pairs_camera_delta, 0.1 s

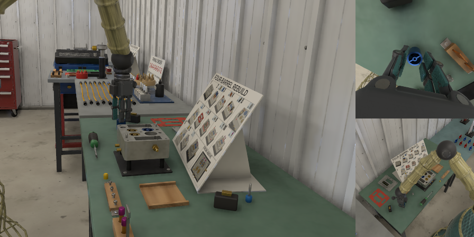R -229 -9 1382, -6 97 24, 66 22 -72, 37. Base. Camera 413, 6 -97 -26

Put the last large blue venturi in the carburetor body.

position x=+0 y=+0 z=+0 grip=-12 | base forward=+0 left=+0 turn_left=+0.0
